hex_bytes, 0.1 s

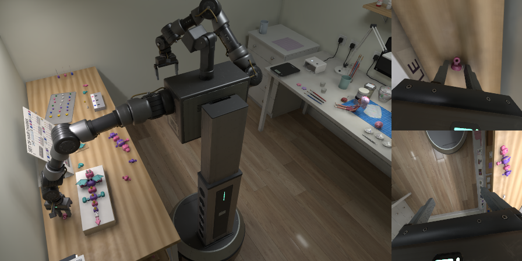R -170 883 1437, 0 100 0, -89 0 -46, 110. L -668 1283 764, 0 100 0, -100 0 3, 37. Base. Camera 1299, 0 68 73, 100 0 0

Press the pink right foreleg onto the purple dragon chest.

800800800800800800000800800800800800800FF7800800800
